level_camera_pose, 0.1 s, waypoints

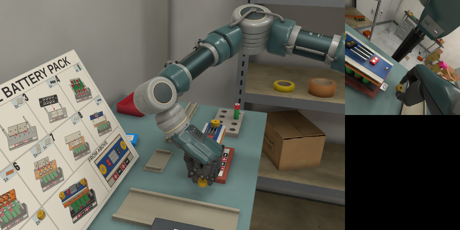R 70 476 648, 1 100 1, 96 0 -30, 8, tips 16 31 124, 16 62 126, 7 45 62, -10 43 56, -22 42 51. Base. Camera 517, 0 44 90, 100 0 0
R517619412501600501596500470008t500500500i500500500m500500500r500500500l500500500 B500500500

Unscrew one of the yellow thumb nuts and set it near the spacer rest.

R518626412500600500596500471000t501514496i501486495l501499500 B500499500
